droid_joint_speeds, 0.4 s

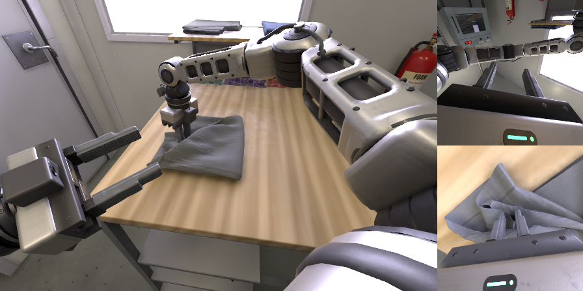R joints 101 30 -116 67 108 -75 7, 559 -221 828, 0 1 -100, 43 -90 0, 21. L joints 53 43 -62 132 -70 15 124, 314 -63 1029, 2 -99 10, 96 5 29, 56. Torso joints 308. Base. Head -34 40. Camera 110 -48 1191, 63 -43 -64, -56 -83 0

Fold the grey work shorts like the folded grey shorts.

[-0.01, 0.00, 0.00, -0.01, 0.00, 0.00, -0.01, 0.90, 0.00, 0.00, 0.00, 0.00, 0.00, 0.00, 0.00, 0.49, 0.000, 0.000, 0.000, 0.000, 0.00, 0.00]
